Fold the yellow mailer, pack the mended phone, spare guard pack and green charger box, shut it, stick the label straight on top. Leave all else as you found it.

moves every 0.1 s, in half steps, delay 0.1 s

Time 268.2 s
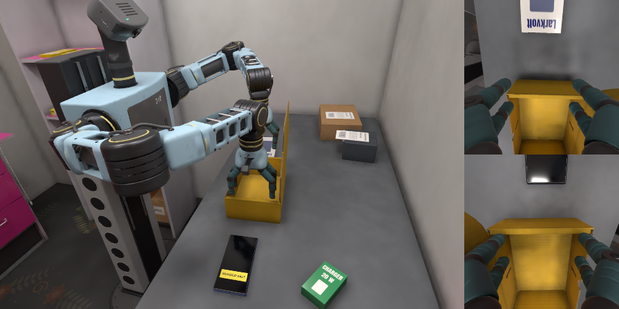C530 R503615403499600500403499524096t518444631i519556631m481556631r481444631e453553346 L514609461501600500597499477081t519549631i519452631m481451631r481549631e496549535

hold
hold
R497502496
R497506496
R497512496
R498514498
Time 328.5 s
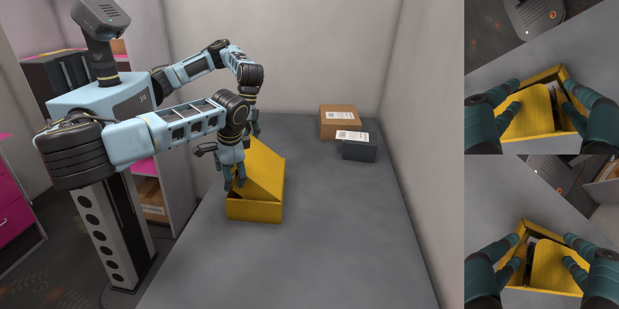C530 R487602405492596525471473592058t519463631i519537631m481536631r481463631e431547343 L497603451482597481566526571057t519536631i519464631m481462631r481537632e483546534

R501446476524530501500m500500499e460498473 L499502508503504495500m500503500
R527448480536544501500m500501500r500499500 L501502508503504495500r500496499
R558464484543552502500 L501502508m500504500
R585486484545554502500 L503502506504502497500
R601506484545556502500 Lm500505500
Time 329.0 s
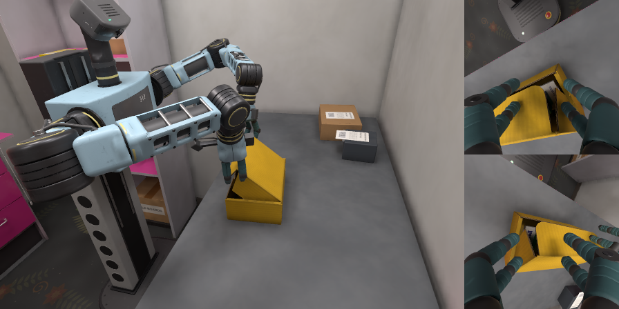C530 R494593401502587549498451587058t519463631i519537631m481537631r481464631e425549339 L498604452484597483568523570057t519537631i519464631m481461631r481536631e483545534

R601530486538548501500
R592558493524532501500 Lr500499500
R570572498512516498500 L498500502500500500500m500506500
R547576503
R525568503 Lr500499500
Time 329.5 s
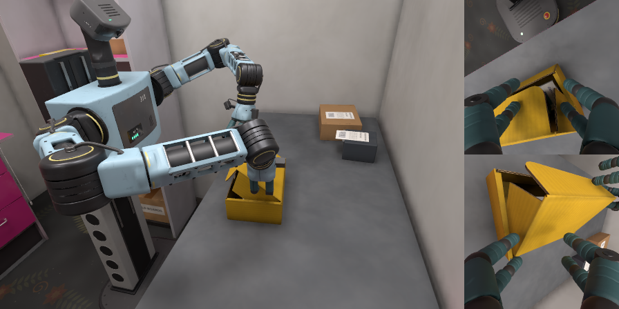C530 R513604399513577562517436575058t519463631i519537631m481537631r481464631e432557342 L498604452485597484568522569057t519536631i519464631m481461631r481535631e483545534

R510558503 Lm500507500r500501500
R502542502496500501500 L498502500505498495500m500507499
R501524504490500501500 L499508496514494486500e501478476
R499516506484500502500t500498500 L499514494521488479500
R499516510479500505500t500496500r500497501 L497522492525482478500r500501500
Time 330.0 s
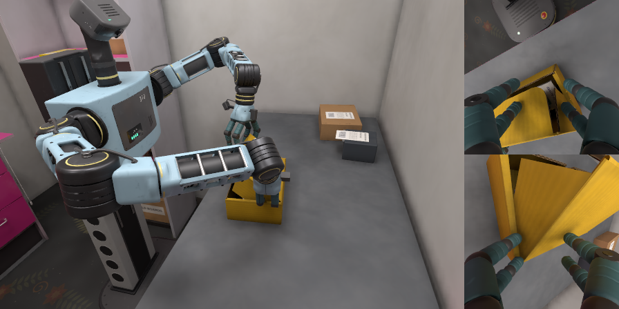C530 R514611399514579560517439577054t519467631i519537631m481537631r481466630e434560343 L498604452489599488568516572057t519537631i519464631m481464631r481536631e483544533

R500516512473500506500r500495501 L495528491523478481500
R502516512469500508500t500493500r500494501 L495532493520478483500
R502516512469500508500t500492501r500493501e529468534 L495532495516482488500m500502501
R501518510471500508500t500491501r500492501 L493532497511488492500m500500501
R499518510473500506500 L494530499507492495500
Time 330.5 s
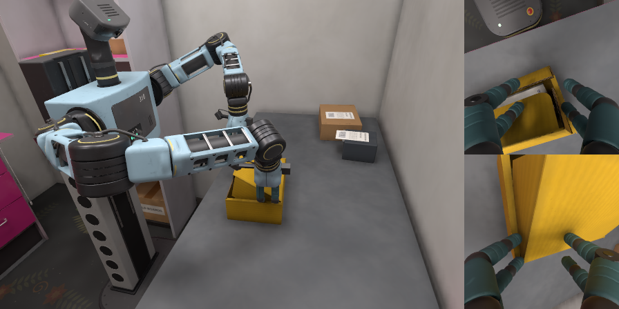C530 R514613401510590542520457588055t519466631i519537631m481537631r481466630e439554348 L497610451502600503558496581057t519536631i519464631m481467630r481537631e484539524

R499518508477500505500t500491501r500492501 L496528499506494497500m500499501
R499518504482500505500r500492501 L498520498504496497500m500499501
Rt500491500i500499500r500492501 Lm500498500
hold
Rt499491500 Lm500498500
